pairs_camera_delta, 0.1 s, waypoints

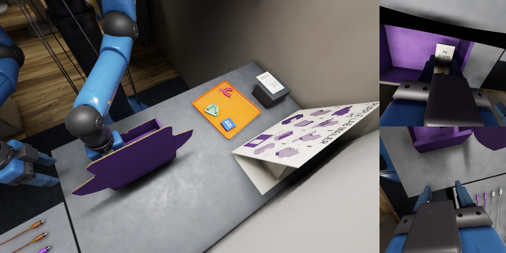R -405 131 515, 23 46 86, 50 70 -51, 60. L -242 113 592, 0 56 83, -85 44 -30, 38. Base. Camera 678, 8 -46 -88

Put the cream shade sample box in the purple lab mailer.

R: position x=+1 y=-1 z=+0 | L: position x=+0 y=+33 z=+46 rotation rx=-0.4 ry=-0.5 rz=-0.3 grip=-10 | base forward=+0 left=+0 turn_left=+0.0
